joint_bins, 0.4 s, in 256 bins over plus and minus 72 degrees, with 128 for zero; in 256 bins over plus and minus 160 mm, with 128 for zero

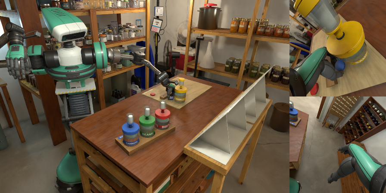R joints 98 64 -47 128 -94 108 -122, 376 -211 357, 0 0 -100, 100 0 0, 96, tips 15 -12 123, 21 106 124, 4 106 125, -13 107 122, -28 104 102. L joints -48 72 46 95 45 -98 115, 261 677 23, 0 0 -100, 55 -83 0, 34, tips 15 -22 124, 25 -70 125, 7 -70 125, -10 -40 60, -21 -40 54. Torso joints 286. Base. Camera 1440 76 686, -85 28 -45, 31 95 0

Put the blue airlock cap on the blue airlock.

128 128 128 128 128 128 128 255 128 128 128 128 128 128 128 128 128 128 128 128 128 128 128 128 127 138 131 127 119 123 51 128 128 128 128 128 128 128 128 128 128 128 127 128 127 127 128 128 128 128
